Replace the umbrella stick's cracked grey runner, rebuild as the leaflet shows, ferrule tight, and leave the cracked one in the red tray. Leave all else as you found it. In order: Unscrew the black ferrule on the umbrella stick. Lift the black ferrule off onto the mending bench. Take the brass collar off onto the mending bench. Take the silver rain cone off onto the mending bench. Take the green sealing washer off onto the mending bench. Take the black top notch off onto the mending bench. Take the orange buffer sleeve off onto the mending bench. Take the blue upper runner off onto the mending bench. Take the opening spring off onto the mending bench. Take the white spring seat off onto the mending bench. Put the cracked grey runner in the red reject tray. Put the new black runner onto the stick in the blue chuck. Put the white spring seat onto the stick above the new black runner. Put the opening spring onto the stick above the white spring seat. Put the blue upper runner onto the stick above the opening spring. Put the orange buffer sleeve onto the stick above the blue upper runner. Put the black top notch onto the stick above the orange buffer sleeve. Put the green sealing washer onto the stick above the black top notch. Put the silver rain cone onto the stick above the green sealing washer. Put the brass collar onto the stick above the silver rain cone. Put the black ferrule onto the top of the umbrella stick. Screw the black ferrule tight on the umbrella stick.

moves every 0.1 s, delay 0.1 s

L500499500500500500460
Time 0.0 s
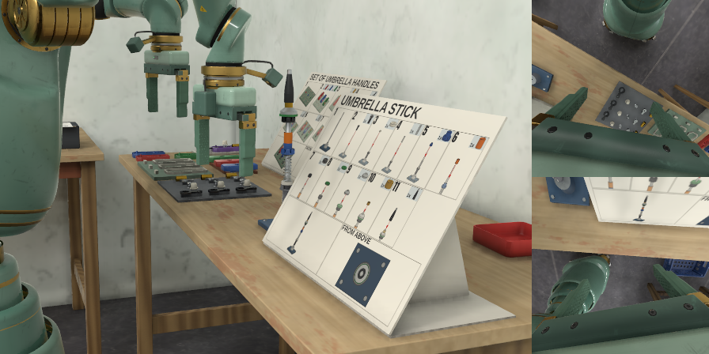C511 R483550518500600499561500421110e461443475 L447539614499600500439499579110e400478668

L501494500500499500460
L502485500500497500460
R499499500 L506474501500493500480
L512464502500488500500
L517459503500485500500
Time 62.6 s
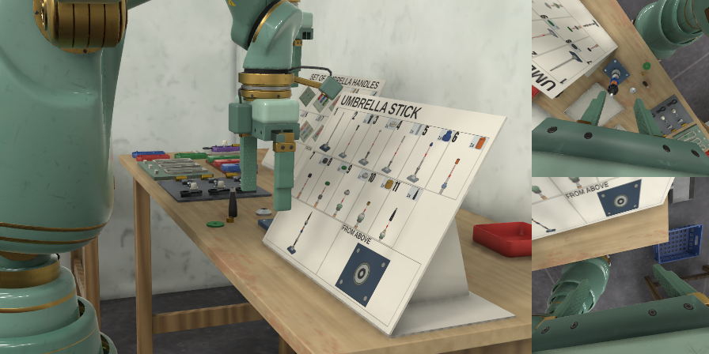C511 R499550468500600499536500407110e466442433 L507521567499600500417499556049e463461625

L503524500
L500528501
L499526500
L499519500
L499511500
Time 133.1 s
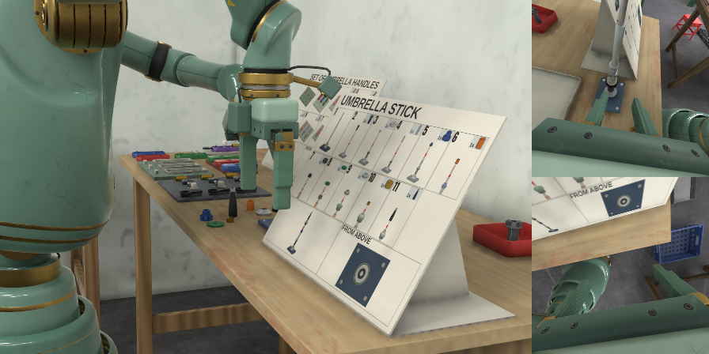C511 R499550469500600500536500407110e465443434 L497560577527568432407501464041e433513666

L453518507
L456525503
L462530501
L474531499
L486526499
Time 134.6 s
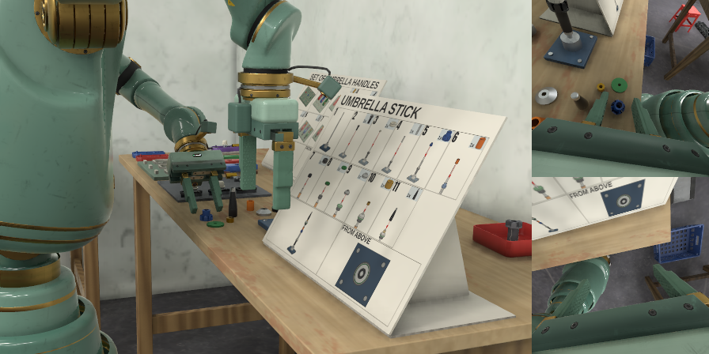C511 R499550469500600499536500407110e465443434 L471583580526568432407500464041e413522671

L500500500
L500500500
L500500500500500500467
hold
hold
hold
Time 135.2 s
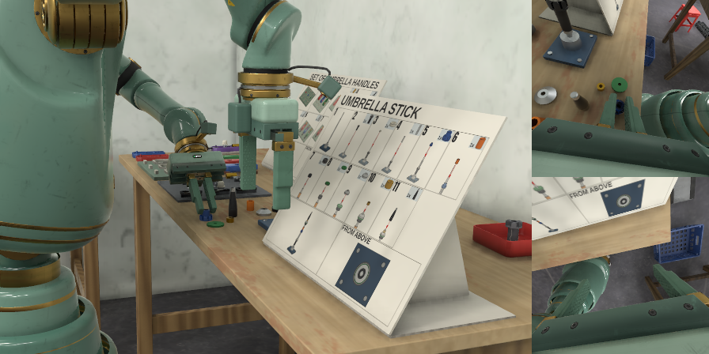C511 R499550469500600499536500407110e465443434 L471583580526568432407500464015e413523671

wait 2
L500490500
L500479500
L502466499e503483506
L504456497e506479506
L507450496e509478505
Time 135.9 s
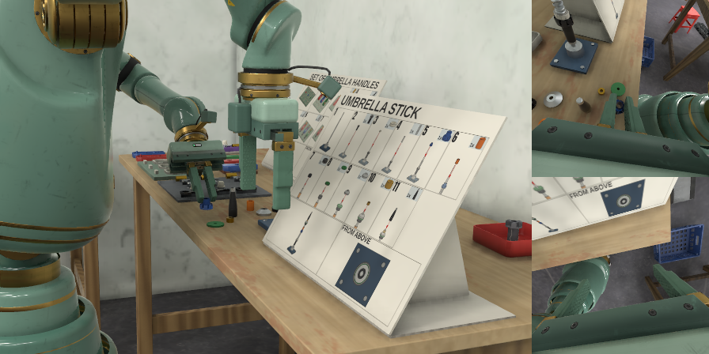C511 R499550469500600499536500407110e465442434 L471575580527568432407500464015e413519673

L509448495e512479504
L512447494e516479502
L515448493e519479499
L518449492e522478496
L521451490
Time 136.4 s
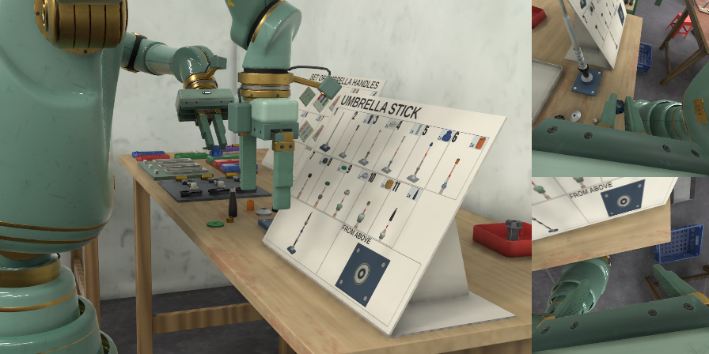C511 R499550469500600499536500407110e465442434 L477548578527569432407500464015e420507674

L524453489
L528455489
L532458487
L535463485
L540472483
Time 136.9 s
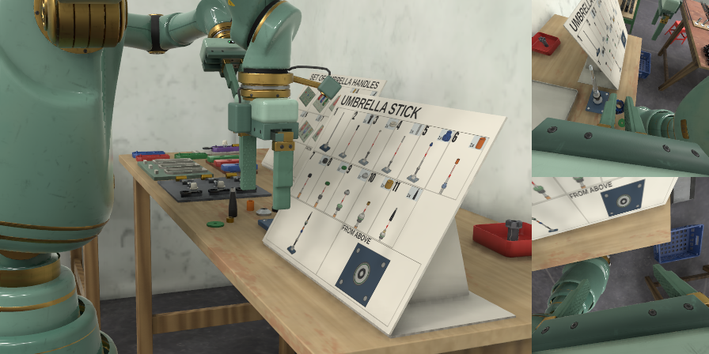C511 R499550469500600499536500407110e465442434 L489526573526569432407500464015e435496668

L542482483
L535494486
L524505491499499499500
L512515496
L504524499
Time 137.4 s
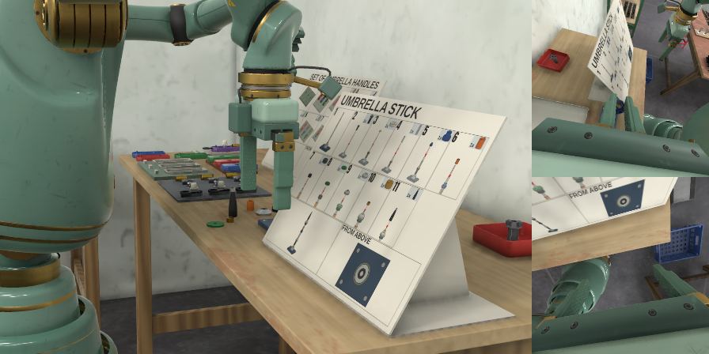C511 R499551469500600499536500407110e465442434 L508516565526569432407500464015e449492657

L501531500
L499533501
L499522501
hold
hold
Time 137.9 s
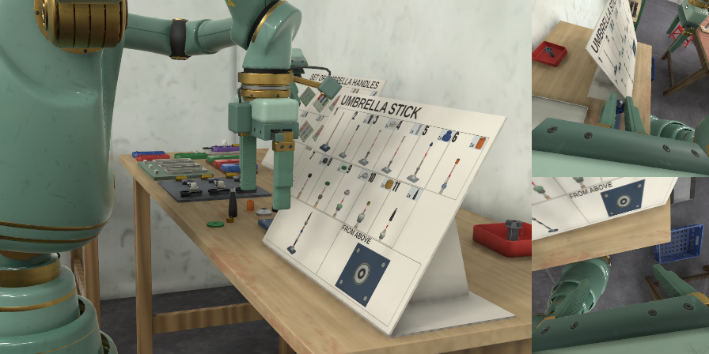C511 R499550469500600499536500407110e465442434 L510530564526568432407500464015e449500657

hold
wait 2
L499504500
L499509500
L500508500
hold
